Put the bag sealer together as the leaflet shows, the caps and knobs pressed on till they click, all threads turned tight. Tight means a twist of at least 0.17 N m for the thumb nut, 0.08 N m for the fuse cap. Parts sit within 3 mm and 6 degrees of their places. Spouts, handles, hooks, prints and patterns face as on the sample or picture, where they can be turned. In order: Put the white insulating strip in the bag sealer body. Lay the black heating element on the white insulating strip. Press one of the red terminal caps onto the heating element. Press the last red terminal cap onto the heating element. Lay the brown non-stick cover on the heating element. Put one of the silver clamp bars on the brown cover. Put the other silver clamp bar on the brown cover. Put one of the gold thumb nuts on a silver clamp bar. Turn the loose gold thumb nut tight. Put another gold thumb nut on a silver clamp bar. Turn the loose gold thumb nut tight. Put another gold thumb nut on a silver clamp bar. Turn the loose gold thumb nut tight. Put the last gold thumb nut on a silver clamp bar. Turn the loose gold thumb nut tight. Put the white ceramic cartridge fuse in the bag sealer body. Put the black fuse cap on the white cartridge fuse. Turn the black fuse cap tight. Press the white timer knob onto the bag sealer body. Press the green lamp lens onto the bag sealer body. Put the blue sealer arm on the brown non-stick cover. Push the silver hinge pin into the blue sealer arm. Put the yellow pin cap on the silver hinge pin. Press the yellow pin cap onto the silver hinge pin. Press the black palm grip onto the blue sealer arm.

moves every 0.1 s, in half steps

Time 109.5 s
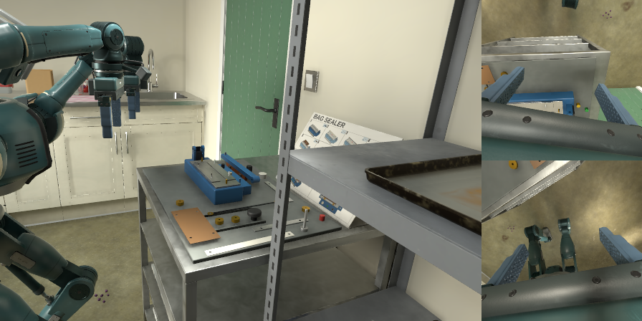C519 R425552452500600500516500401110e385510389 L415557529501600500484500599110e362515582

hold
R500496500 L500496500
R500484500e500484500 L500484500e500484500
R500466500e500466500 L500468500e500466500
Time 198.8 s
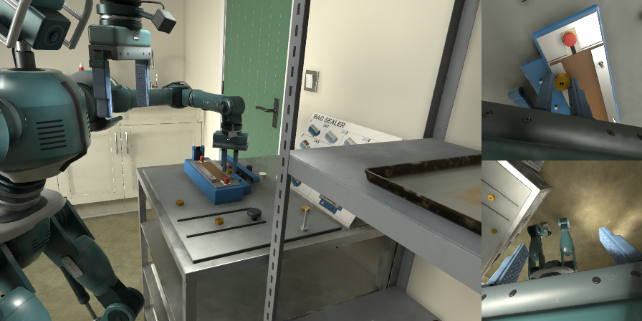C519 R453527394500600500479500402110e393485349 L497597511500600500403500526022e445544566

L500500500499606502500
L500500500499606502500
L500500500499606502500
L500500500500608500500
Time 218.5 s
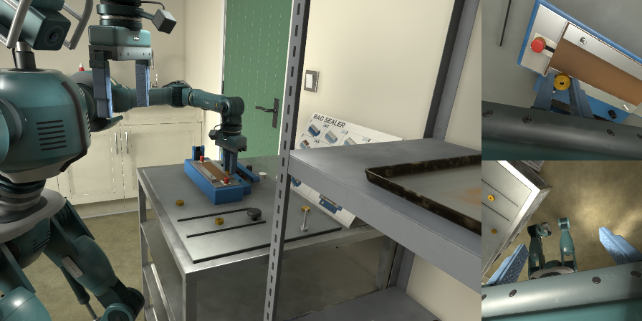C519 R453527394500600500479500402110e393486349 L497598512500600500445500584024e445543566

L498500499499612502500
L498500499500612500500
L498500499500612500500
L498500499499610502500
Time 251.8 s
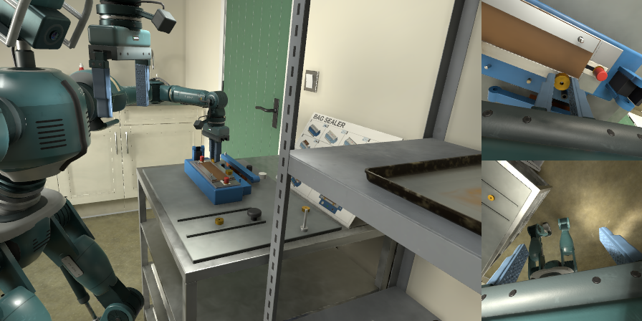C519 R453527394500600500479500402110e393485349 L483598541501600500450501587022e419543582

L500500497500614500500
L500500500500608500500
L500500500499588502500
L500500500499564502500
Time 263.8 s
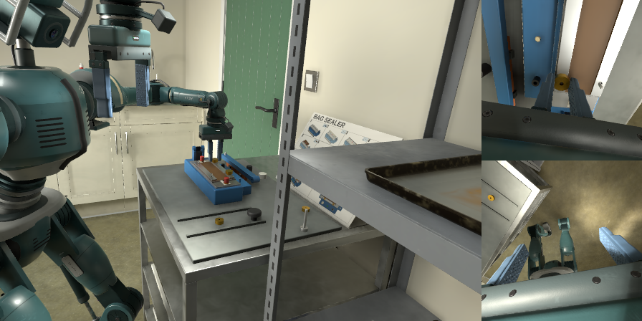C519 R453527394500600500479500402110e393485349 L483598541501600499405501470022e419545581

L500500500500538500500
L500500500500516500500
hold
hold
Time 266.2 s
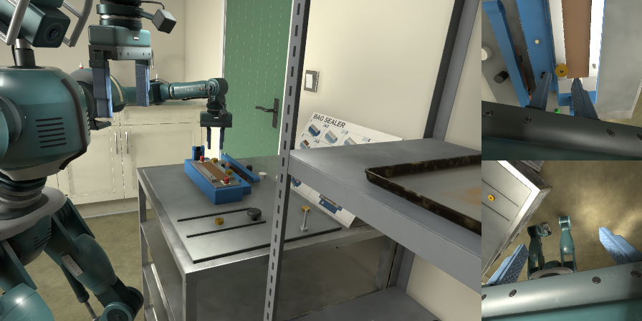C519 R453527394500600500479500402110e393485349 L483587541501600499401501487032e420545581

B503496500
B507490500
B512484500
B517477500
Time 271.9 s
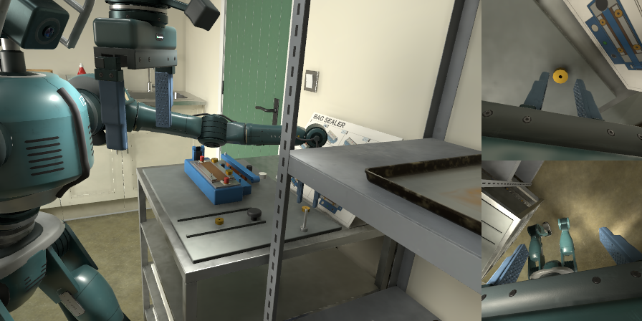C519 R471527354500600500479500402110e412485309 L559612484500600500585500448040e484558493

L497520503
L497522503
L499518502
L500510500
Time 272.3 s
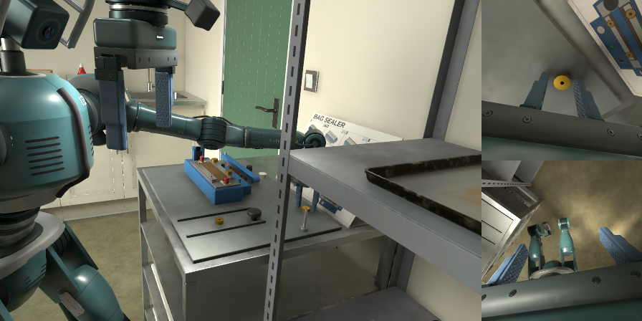C519 R471527354500600500479500402110e412485309 L558616485500600500585500448040e483560493

L500506500
hold
hold
L500500500500500500460
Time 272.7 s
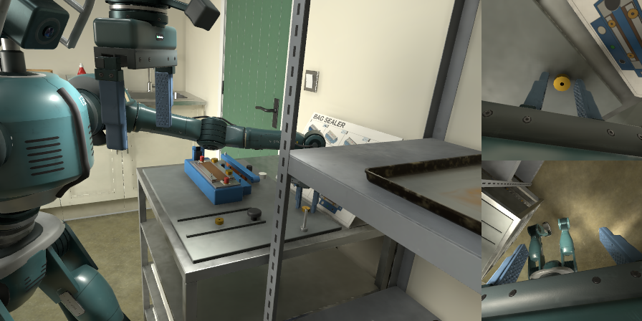C519 R471527354500600500479500402110e412485309 L558616485500600500585500448039e483560493

hold
hold
hold
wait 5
L499500502
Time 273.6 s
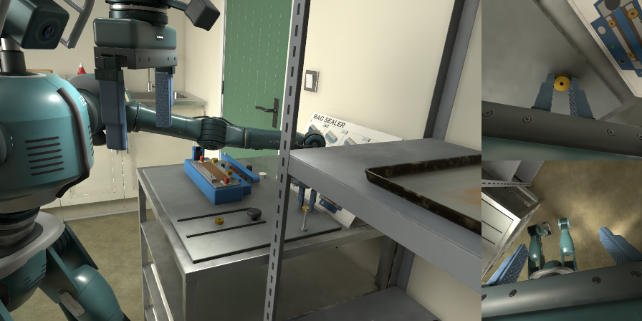C519 R471527354500600500479500402110e412485309 L558616485501600500585500448023e483560493

hold
hold
hold
L500488500
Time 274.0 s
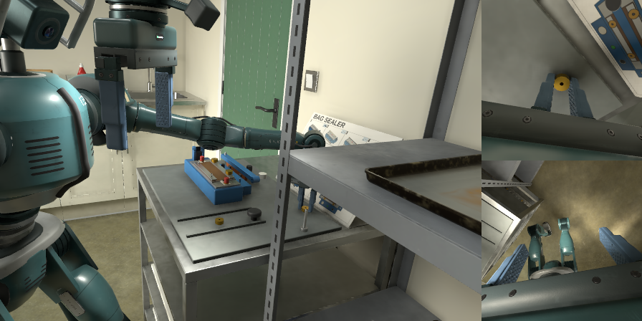C519 R471527354500600500479500402110e412485309 L558616485500600500585500448022e483561493

L500472500
L500446500
L499426502
L482428506500494500500
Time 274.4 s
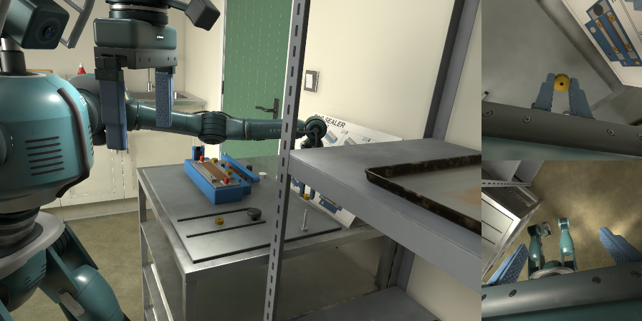C519 R471527354500600500479500402110e412485309 L558604485501600500586499448022e483557495

L462440510500486500500
L437456517499476502500
L418466521499470502500
L405476527499466502500e434506594
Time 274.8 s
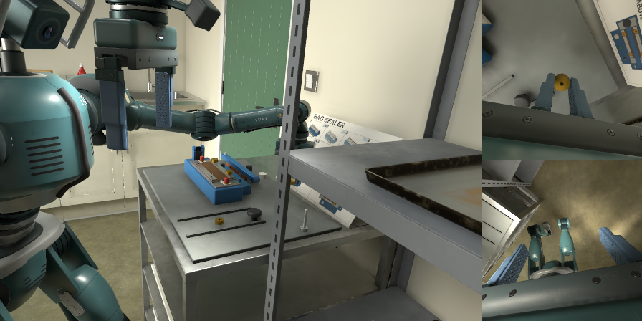C519 R472527354500600500479500402110e412485309 L543594489502600500594499465022e475559510

L403484527499462502500e430486593
L401492525500462503500e428480583
L400494524500462503500e426480573
L398496526499462502500
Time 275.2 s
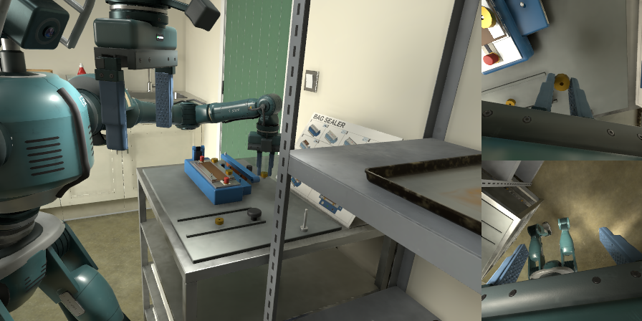C519 R471527354500600500479500402110e412485309 L522592495501600501600499493022e459555528

L400496527499462502500
L400498527499462502500
L401498525499462502500
L404500525499462502500
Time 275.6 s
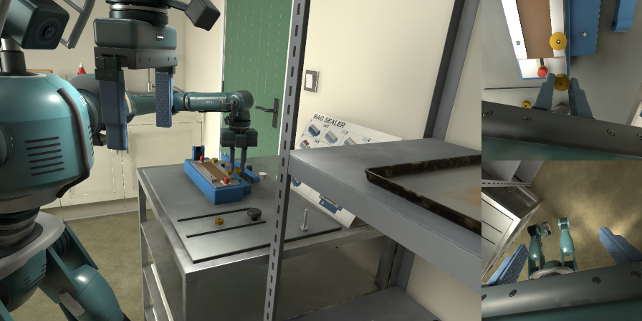C519 R471527354500600500479500402110e412485309 L501591500501600501598499521022e440546540

L408500524499464502500
L419502520497470500500
L436506516497476500500
L458508511499484502500
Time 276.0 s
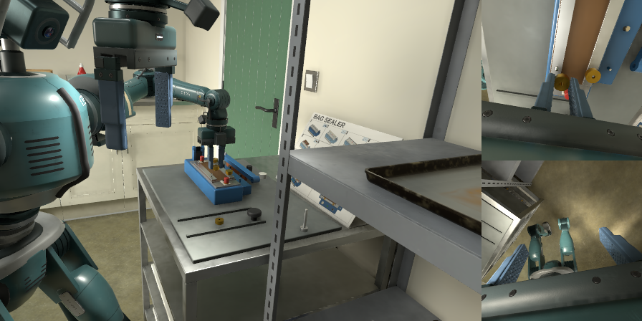C519 R471527354500600500479500402110e412485309 L485592505501600500592499540022e422532545

L478510507499490502500
L492508503
hold
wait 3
L500504500503500500500
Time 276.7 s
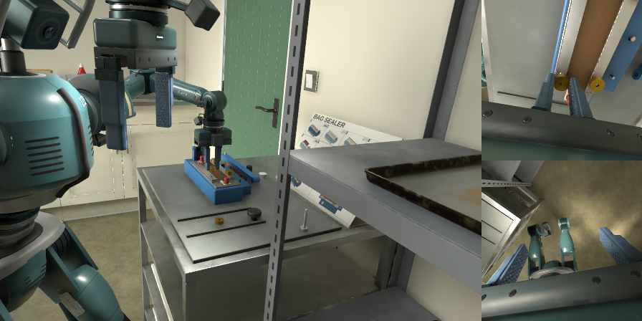C519 R471527354500600500479500402110e412485309 L483593505500600499590500543022e419529545

L500506500504500501500
L498508499503500503500
L500508500
L500506500
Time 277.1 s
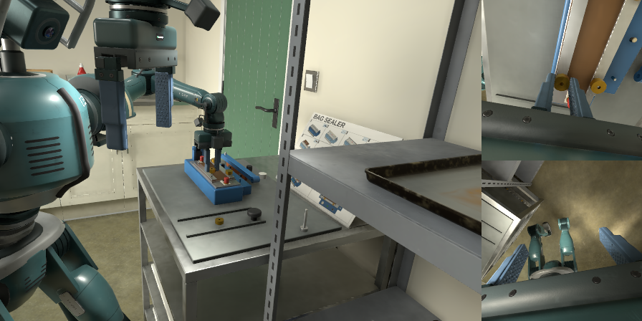C519 R471527354500600500479500402110e412485309 L483595505499600501590500543022e420530545

L500506500
L500510500
L500514500
L500510500
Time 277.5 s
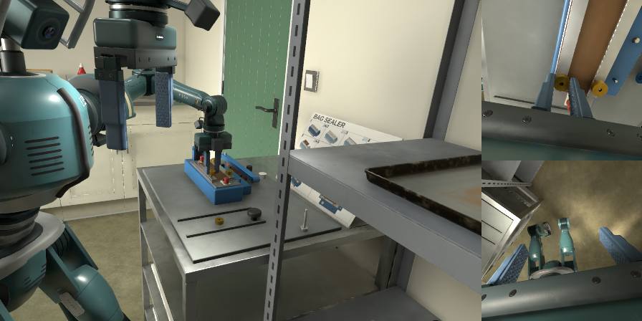C519 R471527354500600500479500402110e412485309 L483597505499600501590500543022e421530545

hold
hold
L500502500500522500500
L500502500500548500500
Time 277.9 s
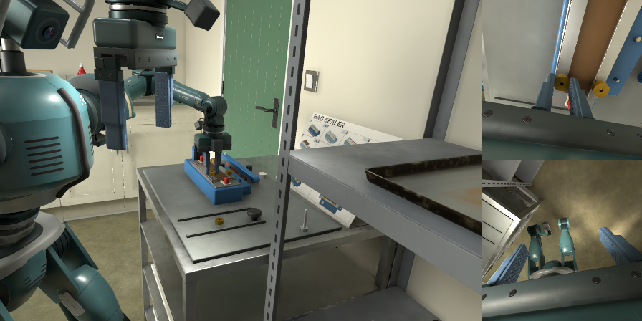C519 R471527354500600500479500402110e412485309 L483597505499600501593500537022e421530545

L500502500499576502500
L501502498499596502500
L500502500499606502500
L500502500499608502500
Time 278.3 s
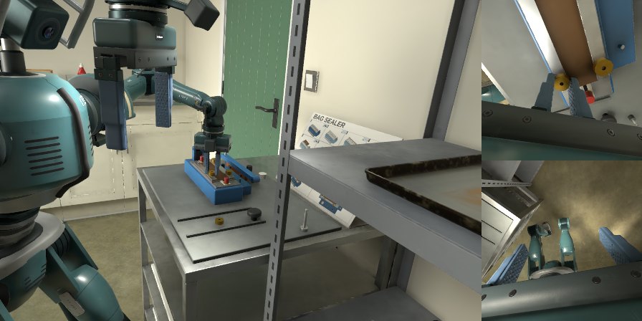C519 R471527354500600500479500402110e412485309 L483597505500600501596500474022e420530545

L500502500499608502500
L500502500497606503500
L500502500497608503500
L500502500499606502500
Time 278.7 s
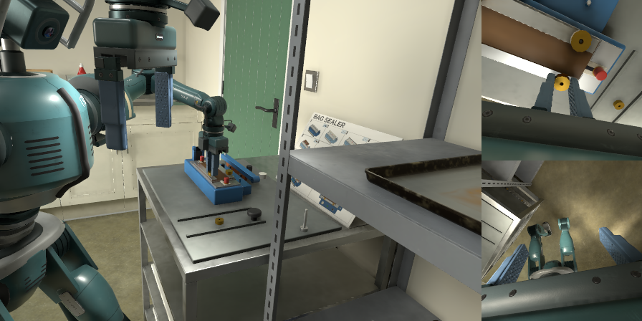C519 R471527354500600500479500402110e412485309 L483597505500600500548500412022e420529545

L500500500499608502500
L500500500499608502500
L500500500499606502500
L500500500499606502500
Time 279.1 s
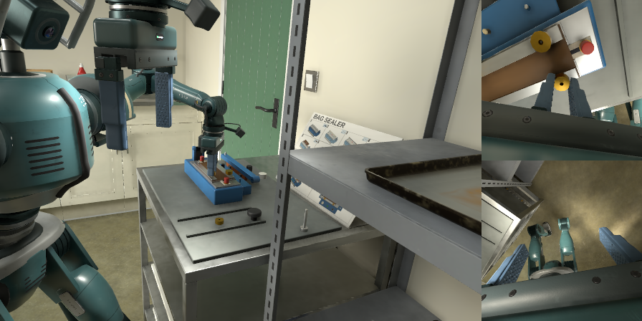C519 R471527354500600500479500402110e412485309 L483597505500600500471500404022e420529544

L500500500499606502500e502510501
L500500500499608502500
L499500502497606503500
L499500502497608503500
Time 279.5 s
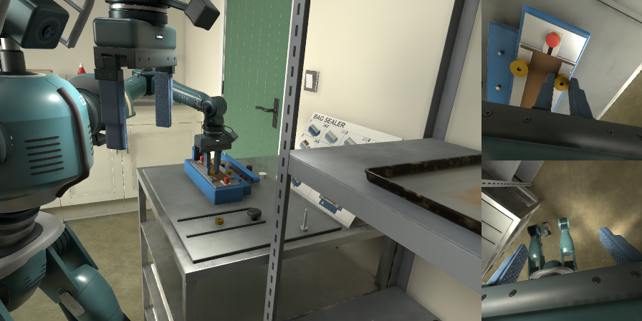C519 R471527354500600500479500402110e412484309 L483597505500600500411500454022e420530545

L499500502497608503500
L499500502497606503500
L499500502497606503500
L499500502500606503500
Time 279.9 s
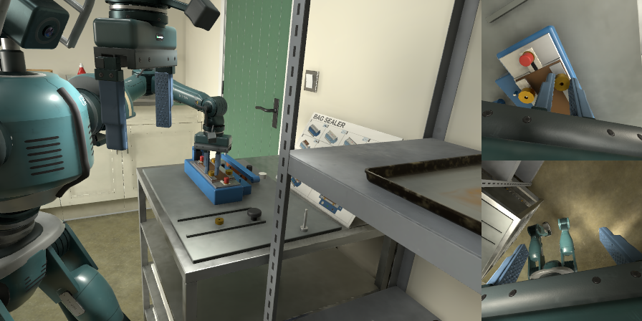C519 R471527354500600500479500402110e412485309 L483597505499600500405499532022e420530545

L499500502500606503500
L499500502499606502500
L500500500499608502500
L500500500500606503500
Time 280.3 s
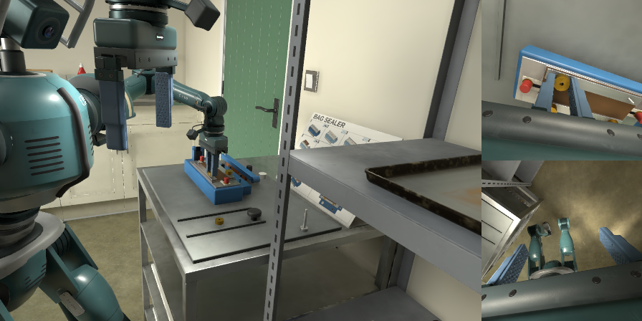C519 R471527354500600500479500402110e412485309 L483598505499600500447499585022e421530545

L502500501499606502500e502510501
L502500501499604502500
L502500501500586503500
L500500500499562502500
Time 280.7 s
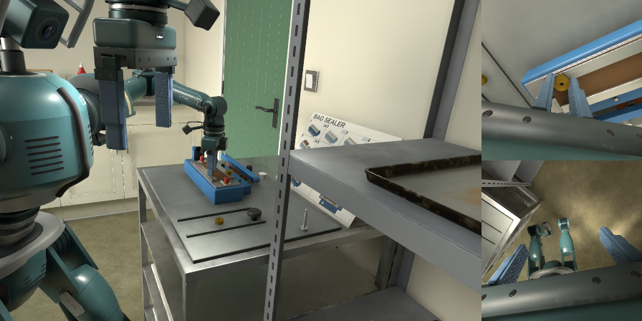C519 R471527354500600500479500402110e412484309 L483598505499600501521499598022e421531545

L500500500500534500500
L500500500500512500500
hold
hold
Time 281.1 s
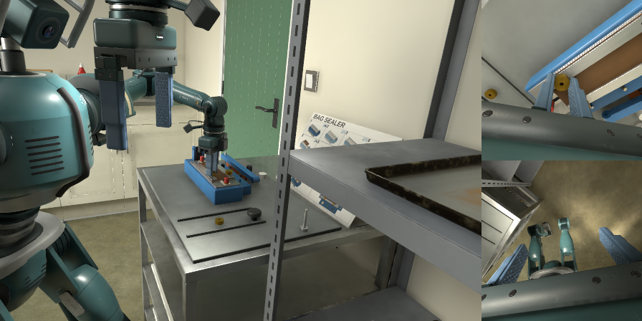C519 R471527354500600500479500402110e412484309 L483598505499600501541499591022e421531545

L500500500500476500510
L500500500501450498509
L500500500501422498500
L500500500501400498500
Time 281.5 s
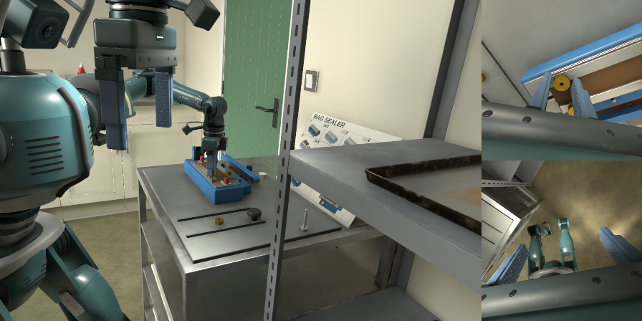C519 R471527354500600500479500402110e412484309 L483598505499600501509499600031e421531545

L500500500501390498500
L500500500501388498500
L500500500501386498500
L500500500501386498500
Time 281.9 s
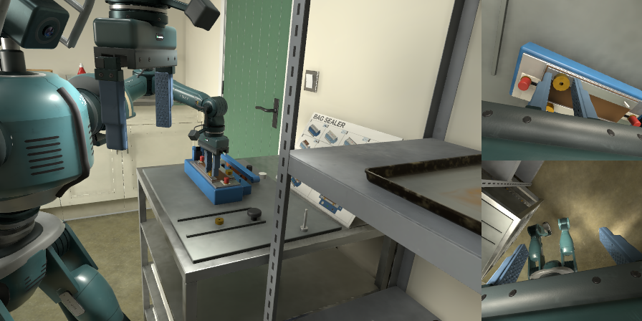C519 R471527354500600500479500402110e412484309 L483598505499600501432498574031e421530545

L500500500501388498500e496504502
L500500500501388498500
L501500498501388498500
L500500500501388498500
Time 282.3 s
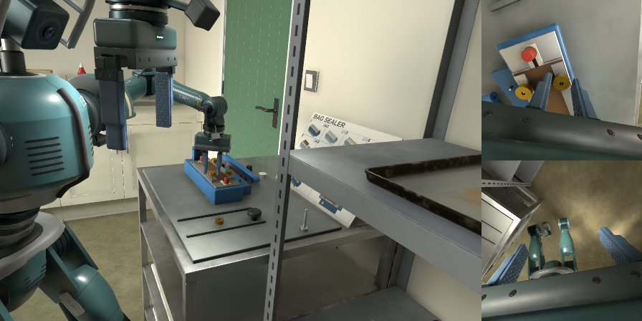C519 R471527354500600500479500402110e412485309 L483598505499600501400499499031e421531545

L500500500501388498500
L500500500501388498500
L500500500501388498500
L500500500501388498500
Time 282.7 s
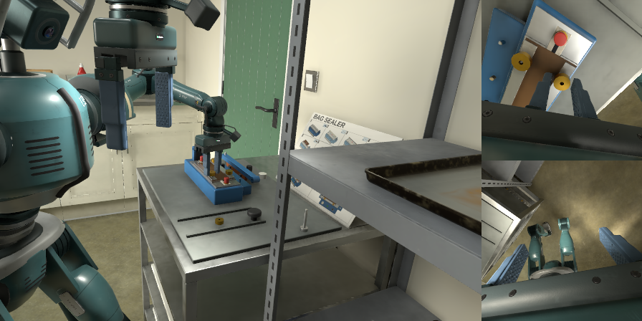C519 R471527354500600500479500402110e412485309 L483598505499600500433499426031e420530545

L500500500501388498500
L500500500501388498500e500504500
L500500500501386498500
L500500500501388498500
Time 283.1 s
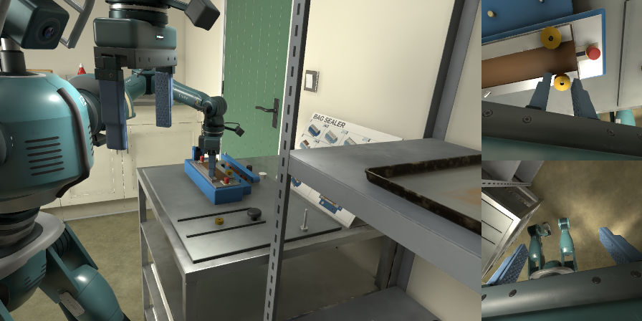C519 R471527354500600500479500402110e412485309 L483598505500600500511500401031e420530545

L500500500501388498500
L500500500501388498500
L500500500501388498500
L500500500501388498500
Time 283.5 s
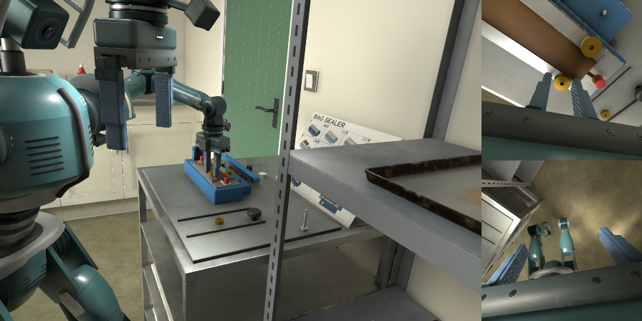C519 R471527354500600500479500402110e412485309 L483598505500600501581500441031e420529544

L500500500501388498500e503506500
L500500500500388500500
L500500500500388500500
L500500500503392500500
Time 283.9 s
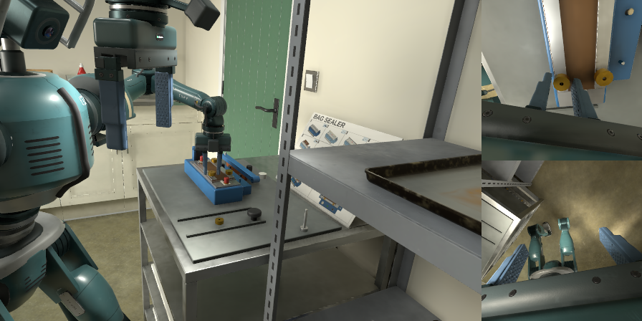C519 R471527354500600500479500402110e412485309 L483598505500600501598500520031e420529545

L500500500503410500500
L500500500500440500488
L500500500500490500500
L500500500500536500500
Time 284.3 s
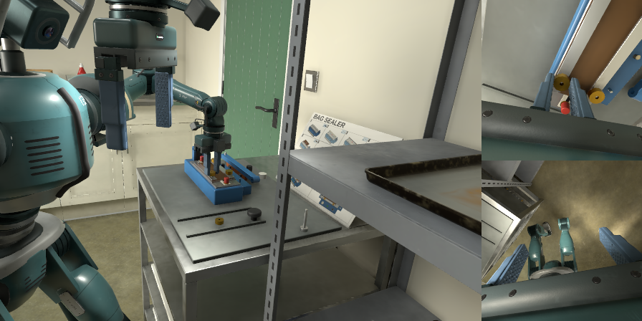C519 R471527354500600500479500402110e412485309 L483598505499600501581500559024e421529544

L500500500499574502500
L500500500499600502500
L500500500497612500492
L500500500499612502500e496504502
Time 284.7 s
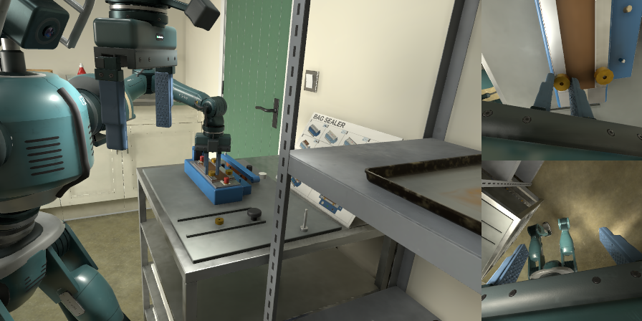C519 R471527354500600500479500402110e412485309 L483598505500600501600500496024e420529544

L500500500499612502500
L500500500499612502504
L500500500499612502500
L500500500499612502500
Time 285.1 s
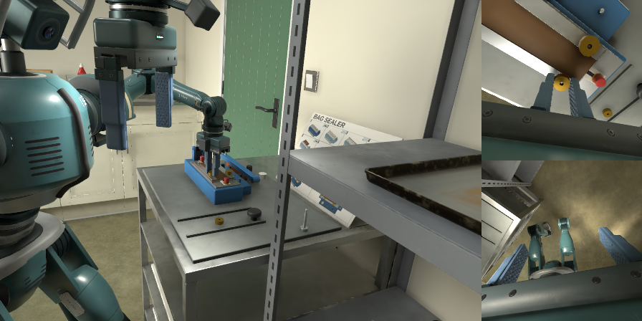C519 R471527354500600500479500402110e412485309 L483598505500600501564500423024e420529544

L500500500499612502500
L500500500499612502500
L500500500499612502500
L499500502499612502500e503510500
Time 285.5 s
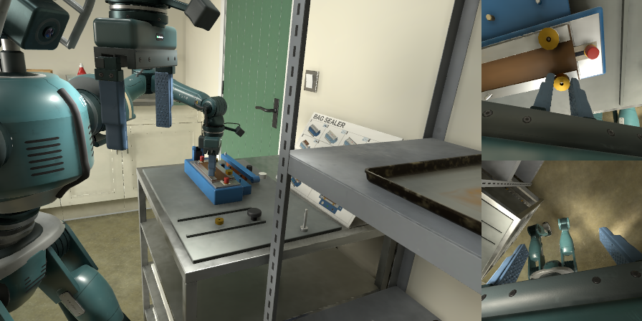C519 R471527354500600500479500402110e412485309 L483598505500600500486500401024e420529544

L499500502499612502500
L499500502499612502500
L499500502499614502500
L499500502499612502500
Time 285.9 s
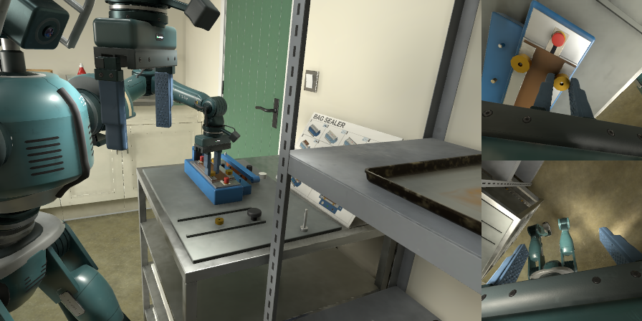C519 R471527354500600500479500402110e412485309 L483598505500600500417500444024e420530545

L499500502499612502500
L499500502499612502500
L499500502500612503500
L499500502500612503500
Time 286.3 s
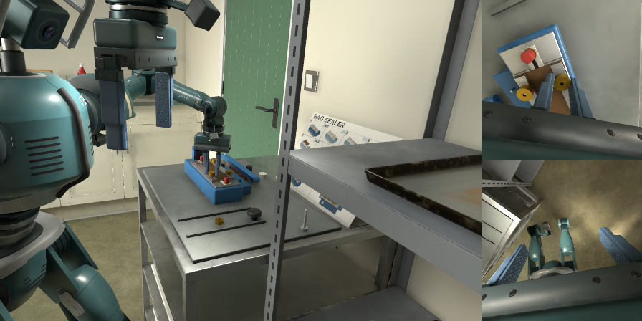C519 R471527354500600500479500402110e412485309 L483598505500600500403500524024e420530545

L499500502499612504500
L499500502499612504500
L499500502499612502500
L499500502499614502500e499508502
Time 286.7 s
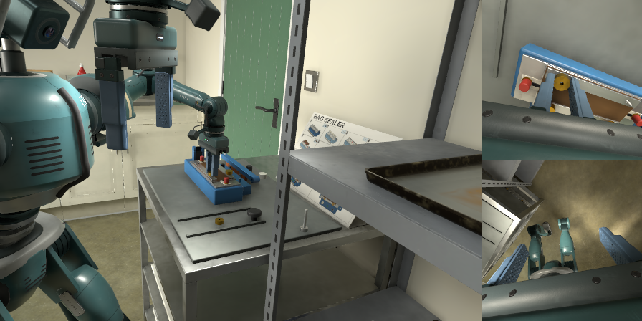C519 R472527354500600500479500402110e412485309 L483598505499600500453499588024e421530545

L499500502499612502500
L499500502499608502500
L499500502500588500500
L499500502500562500500
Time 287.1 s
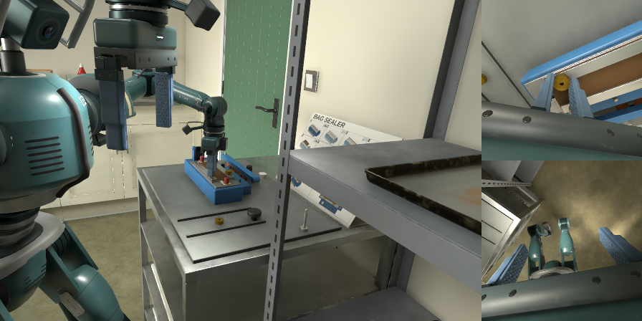C519 R471527354500600500479500402110e412485309 L483598505499600501526500596023e420531545

L500500500502532501500
L502500501
L502500501500502500504
hold
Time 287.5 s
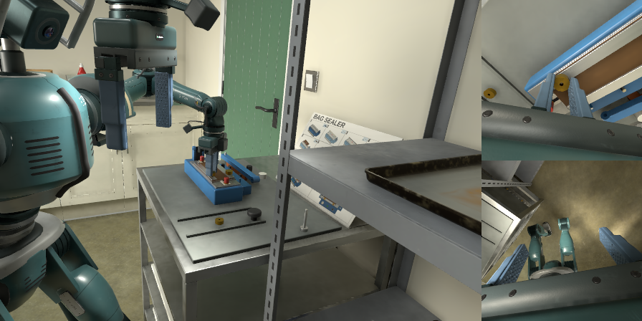C519 R471527354500600500479500402110e412485309 L483598505499600501540499592022e421531545

hold
hold
hold
L502500501500476500510
L502500501501448498509
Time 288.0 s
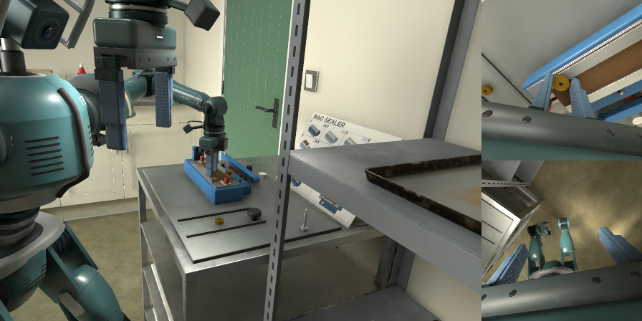C519 R471527354500600500479500402110e412485309 L483598505499600501529499596031e421531545

L501500498501420498500
L500500497501400498500
L498500499501392498500
L500500500501390498500
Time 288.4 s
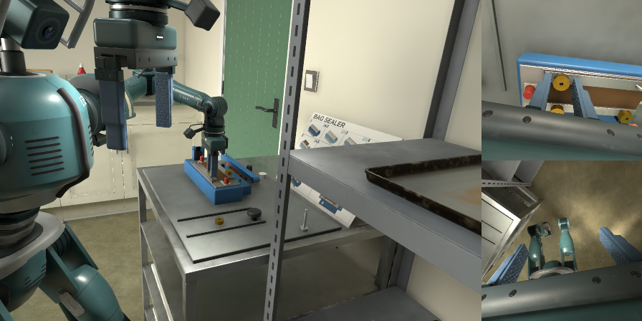C519 R471527354500600500479500402110e412485309 L483598505499600501457498590031e421530545

L500500500501388498500
L500500500501388498500
L500500500501388498500e500504500
L500500500501388498500
